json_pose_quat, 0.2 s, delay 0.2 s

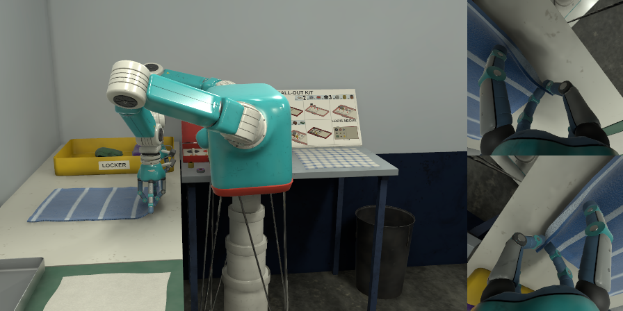R 312 -123 45, -1 1 -100, 100 1 -1, 0, tips 0 -8 120, 75 0 122, 0 6 119, -76 0 121. L 307 130 48, -1 0 -100, -100 -1 1, 0, tips 0 4 123, 76 0 122, 0 -9 121, -85 0 118. Base. Camera 174 1534 573, -8 -96 -26, -100 8 0
{"right": {"position": [0.312, -0.123, 0.045], "rotation": [0.008, -0.705, -0.709, 0.002], "gripper": 0.000, "thumb": [0.000, -0.008, 0.120], "index": [0.075, 0.000, 0.122], "middle": [0.000, 0.006, 0.119], "ring": [-0.076, 0.000, 0.121]}, "left": {"position": [0.307, 0.130, 0.048], "rotation": [0.002, 0.710, -0.704, -0.004], "gripper": 0.000, "thumb": [0.000, 0.004, 0.123], "index": [0.076, 0.000, 0.122], "middle": [0.000, -0.009, 0.121], "ring": [-0.085, 0.000, 0.118]}, "base": [0.000, 0.000, 0.000]}

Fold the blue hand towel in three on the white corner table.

{"right": {"position": [0.364, -0.121, 0.073], "rotation": [0.008, -0.702, -0.712, 0.002], "thumb": [0.000, 0.014, 0.103], "index": [0.076, 0.000, 0.122], "middle": [0.000, -0.024, 0.091], "ring": [-0.076, 0.000, 0.122]}, "left": {"position": [0.359, 0.131, 0.077], "thumb": [0.000, -0.024, 0.097], "middle": [0.000, 0.027, 0.088], "ring": [-0.086, 0.000, 0.117]}, "base": [0.000, 0.000, -0.001]}
